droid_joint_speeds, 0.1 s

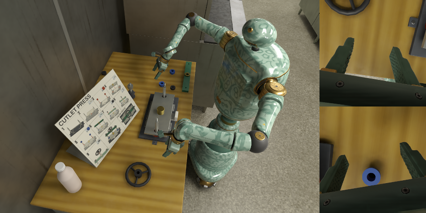R joints 107 62 -124 112 -135 62 48, 499 -332 1052, 46 -2 -89, -6 -100 0, 83. L joints 91 52 -89 82 -117 82 -18, 585 319 1119, 32 -14 -94, -42 -91 -1, 58. Torso joints 442. Base. Camera 762 818 2051, -17 -63 -76, -97 23 3

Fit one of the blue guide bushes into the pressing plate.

[0.00, 0.02, 0.00, 0.01, 0.00, -0.01, -0.01, 0.25, 0.01, 0.00, 0.00, 0.03, -0.01, 0.01, 0.02, 0.47, 0.000, -0.053, 0.169, -0.20]
